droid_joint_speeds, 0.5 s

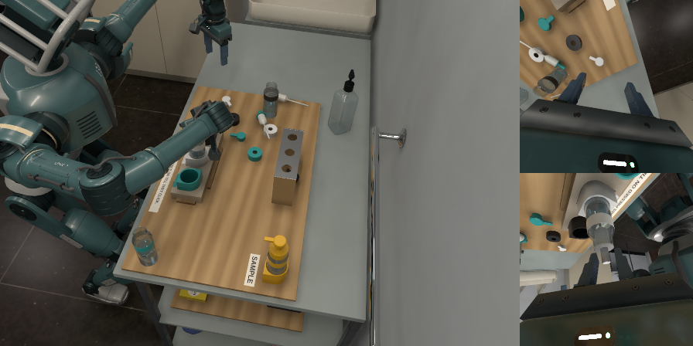R joints 110 23 -104 89 -30 73 101, 380 29 176, -48 49 -73, -72 -69 1, 30. L joints 131 71 -108 113 -69 104 -87, 369 332 204, 1 0 -100, -76 65 -1, 70. Torso joints 262. Base. Camera 681 -761 1004, -9 63 -78, 98 18 3

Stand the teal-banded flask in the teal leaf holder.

[0.25, 0.32, -0.05, 0.22, -0.14, 0.20, 0.04, 0.41, 0.00, 0.00, 0.00, 0.00, 0.00, 0.00, 0.00, 0.36, 0.000, 0.000, 0.000, 0.000]
